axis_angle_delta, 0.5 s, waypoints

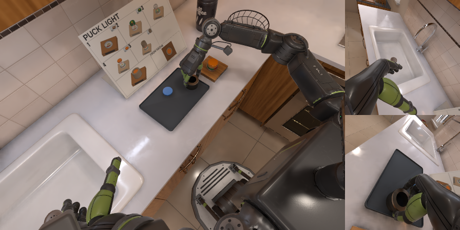R 535 -79 38, 0 0 -100, -9 100 0, 35, tips 15 12 124, 14 81 125, 7 44 68, -10 40 60, -21 39 54. L 305 375 350, 80 -19 -56, 0 -95 32, 96, tips 15 12 123, 21 -106 124, 4 -106 125, -13 -107 122, -28 -104 102. Base. Camera 183 267 684, 38 -24 -90, -62 -78 -5

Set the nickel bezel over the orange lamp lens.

right position: 0.0 0.0 1.7; rotation: -0.12 0.13 0.98 0.5; gripper: 2.1; thumb: 0.1 1.9 -0.2; index: 0.2 -1.8 -0.2; middle: 0.0 0.0 -0.4; ring: 0.0 0.1 -0.3; little: 0.0 0.1 -0.3
left position: 0.0 0.0 0.0
base: 0.0 0.0 0.0
